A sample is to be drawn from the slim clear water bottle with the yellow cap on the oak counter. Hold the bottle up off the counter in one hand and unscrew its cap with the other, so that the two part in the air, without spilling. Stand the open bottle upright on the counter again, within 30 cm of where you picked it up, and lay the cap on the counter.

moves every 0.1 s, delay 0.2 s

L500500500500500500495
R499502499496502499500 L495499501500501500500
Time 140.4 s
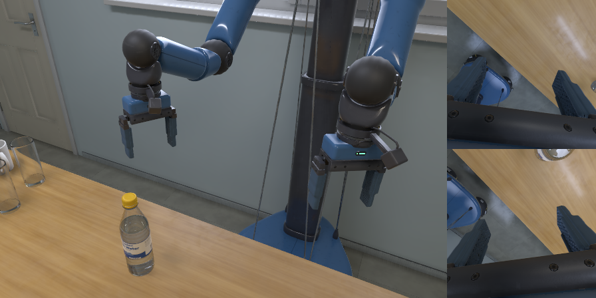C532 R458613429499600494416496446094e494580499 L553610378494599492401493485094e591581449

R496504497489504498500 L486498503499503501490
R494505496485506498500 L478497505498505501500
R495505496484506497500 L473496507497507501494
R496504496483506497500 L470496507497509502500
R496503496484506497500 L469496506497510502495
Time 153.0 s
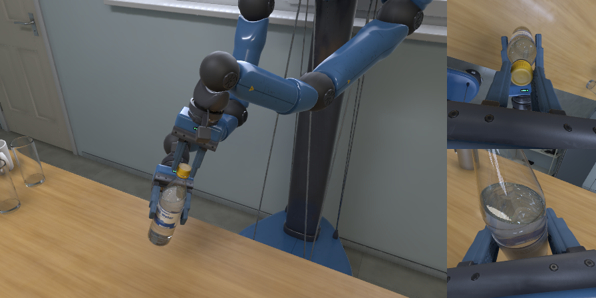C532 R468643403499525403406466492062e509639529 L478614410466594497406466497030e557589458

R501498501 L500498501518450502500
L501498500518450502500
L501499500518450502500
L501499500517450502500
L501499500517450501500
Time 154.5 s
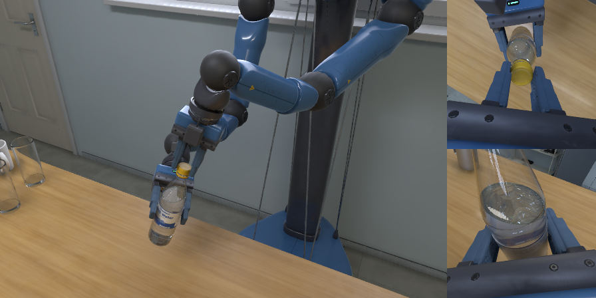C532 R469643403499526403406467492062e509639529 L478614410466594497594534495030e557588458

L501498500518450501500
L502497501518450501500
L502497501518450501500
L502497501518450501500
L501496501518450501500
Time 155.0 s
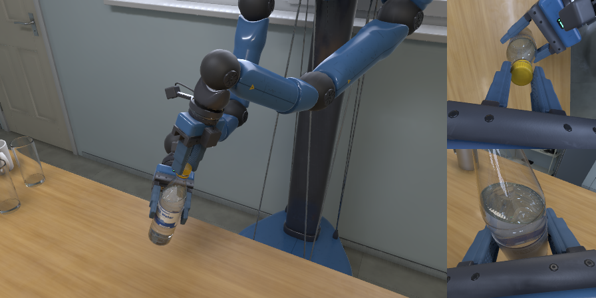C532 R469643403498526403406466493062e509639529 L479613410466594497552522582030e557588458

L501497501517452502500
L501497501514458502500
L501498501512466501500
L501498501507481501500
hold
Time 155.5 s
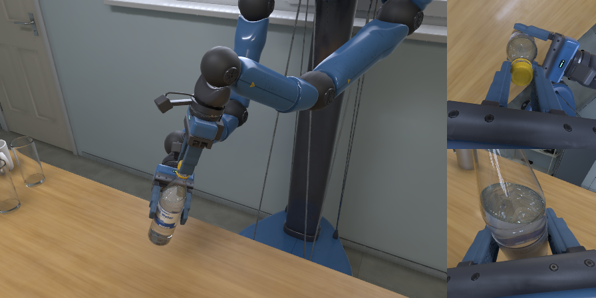C532 R468643403498526403406466493062e509639529 L479612410467594497472493596030e556588458

hold
hold
R499503500 L502496501
R497506500 L505494501
R493505497500500497500 L513503499
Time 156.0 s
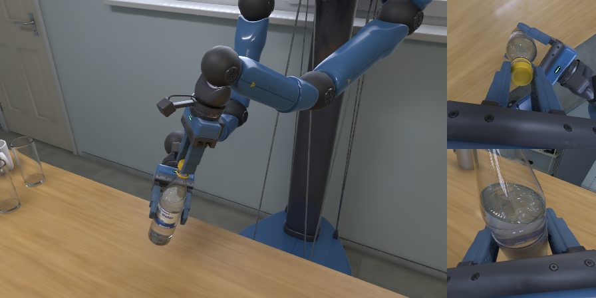C532 R468643403498526403406466493062e509639529 L479611410466594497468492594030e557588458

R489503494501500494500 L523516496
R486502491501500491500 L530526494500500499500
R485503489501500488500 L534532493500500498500
R484503488502500486500 L535536494501500495500
R483503488502500485500 L534539495501500492500
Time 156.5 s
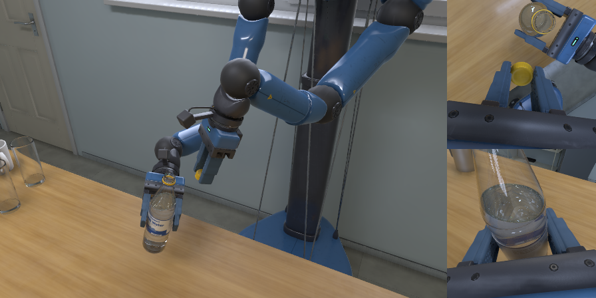C532 R462646399502527404402480492062e503635523 L492621408467594497468492594030e565601458

R482504488501500488500 L530542496501500490500
R482506489501500491500 L527545496501500489500
R486509492 L523547497501500489500
R491511495 L519548498501500489500
R496510498 L515548499500500489500
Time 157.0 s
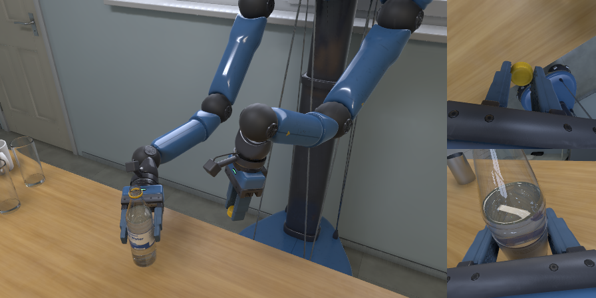C532 R452650392508528404400500491062e494626514 L508646405485599499467496594030e571610460

R499507500 L513547500500500491500
R500503501 L510541500500500494500
R501500501 L507534499500500497500
L504525500500500499500
L502517500
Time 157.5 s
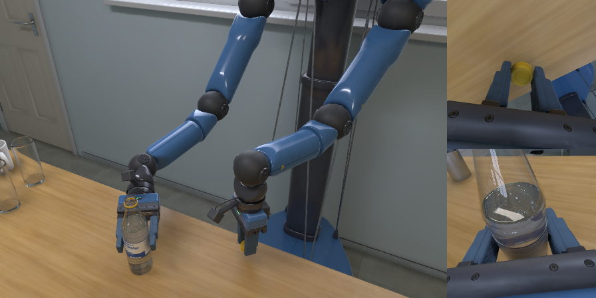C532 R451654392508528404400500492062e492624512 L514670404500600500466500594030e572611460

L501508500
hold
L500500501
hold
R500499500500500499524 L500500501500500500526
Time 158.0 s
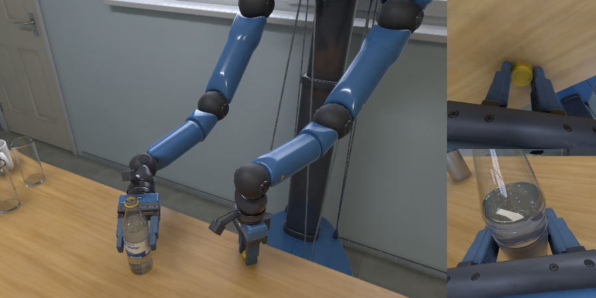C532 R451654392508528404400500492062e492624512 L515675404500600500466500594030e572611460

hold
hold
hold
hold
hold
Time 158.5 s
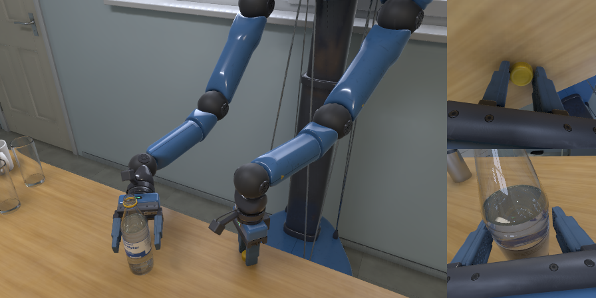C532 R451654392508528404400500492086e492624512 L515675404500600500466500594049e572611460

R500500502500500500508 L500498500
R499499513 L500488500499500501500
R498498526 L500478500497500503500
R498494536 L499471500494500506500
R497491542501500501500 L499468500491500509500
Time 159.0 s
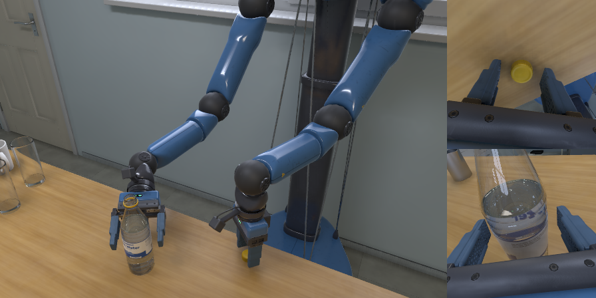C532 R451654397508528404400500492094e494628517 L515670404498600498466501594056e573613462

R496488544505500501500 L500468501489500510500
R497485541509500501500 L502470501489500510500
R497485534509500500500 L502472501491500509500
R498487526506500500500 L502476501494500507500
R499492514 L501486501
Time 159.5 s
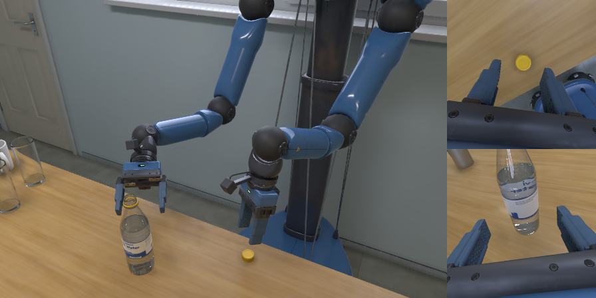C532 R449647420507538408400500492094e499637531 L515653404480596479465513593056e580624469

R499497503501499500500
L499500500500500500500
R500500499
hold
hold
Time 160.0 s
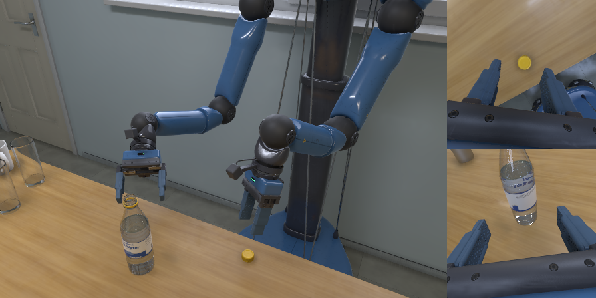C532 R449645423508541409400500492094e499637533 L515650404477595477465514593056e581625470

hold
hold
hold
hold
hold
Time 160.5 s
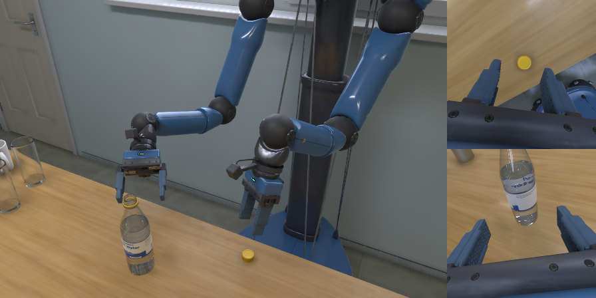C532 R449645423508540409400500492094e499637533 L515650404477595477465514593056e581625470

hold
hold
hold
hold
hold
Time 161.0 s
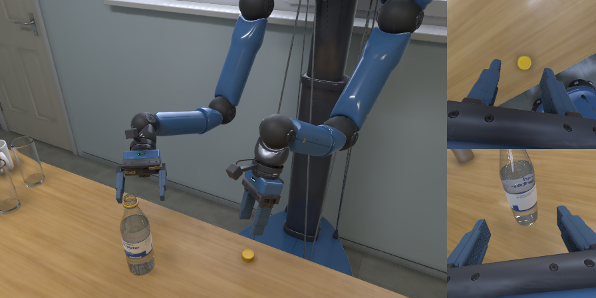C532 R449645423508540409400500492094e499637533 L515650404477595477465514593056e581625470

done
